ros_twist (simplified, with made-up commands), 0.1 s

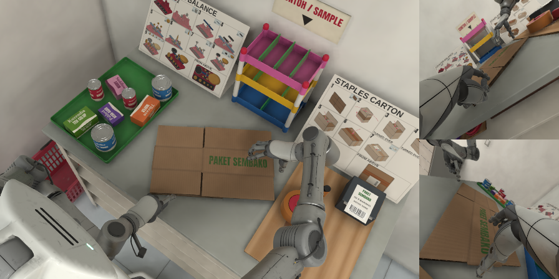R 716 -171 882, -3 21 -98, -13 97 21, 104, tips 9 -10 133, 25 112 135, 7 113 135, -11 113 131. L 389 60 839, 34 -3 -94, -94 8 -34, 0, tips 27 -86 102, 31 -118 132, 5 -44 71, -11 -40 63. Base. Camera 79 -226 2024, 46 21 -86, 50 -86 6

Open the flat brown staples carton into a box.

right_twist: {linear: {x: 0.009, y: 0.004, z: -0.008}, angular: {x: 0.00, y: 0.00, z: 0.00}}
right_gripper: {position: 0.104}
right_thumb: {thumb_x: 0.000, thumb_y: 0.000, thumb_z: 0.000}
right_index: {index_x: 0.000, index_y: 0.000, index_z: 0.000}
right_middle: {middle_x: 0.000, middle_y: 0.000, middle_z: 0.000}
right_ring: {ring_x: 0.000, ring_y: 0.000, ring_z: 0.000}
left_twist: {linear: {x: 0.000, y: 0.000, z: 0.000}, angular: {x: 0.00, y: 0.00, z: 0.00}}
left_gripper: {position: 0.000}
left_thumb: {thumb_x: 0.000, thumb_y: 0.000, thumb_z: 0.000}
left_index: {index_x: 0.000, index_y: 0.000, index_z: 0.000}
left_middle: {middle_x: 0.000, middle_y: 0.000, middle_z: 0.000}
left_ring: {ring_x: 0.000, ring_y: 0.000, ring_z: 0.000}
cmd_vel: {linear: {x: 0.000, y: 0.000}, angular: {z: 0.00}}
